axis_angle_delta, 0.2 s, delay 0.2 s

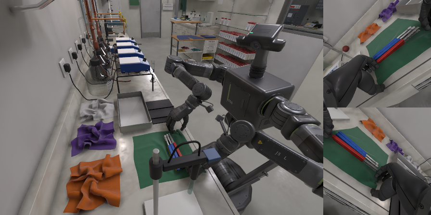R 438 37 16, 4 0 -100, 100 8 4, 36, tips 14 22 124, 21 73 126, 4 72 125, -12 73 122, -28 75 109. L 430 260 16, 4 0 -100, -100 6 -4, 53, tips 15 -13 124, 21 -81 126, 4 -81 125, -13 -81 122, -28 -84 109. Base. Camera 675 561 547, -23 -79 -57, -96 26 2

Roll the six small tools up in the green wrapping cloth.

right position: 0.0 0.0 -0.3; rotation: -0.45 0.88 0.13 0.1; gripper: 2.5; thumb: 0.1 0.5 0.0; index: 0.0 -0.6 0.0; middle: 0.0 -0.5 0.0; ring: 0.0 -0.5 0.0; little: 0.0 -0.5 0.0
left position: 0.1 0.0 -0.1; rotation: 0.50 -0.87 0.00 0.1; gripper: 4.3; thumb: 0.0 -0.5 0.0; index: 0.0 0.5 0.0; middle: 0.0 0.5 0.0; ring: 0.0 0.5 0.0; little: 0.0 0.4 0.0
base: 0.0 0.0 0.0
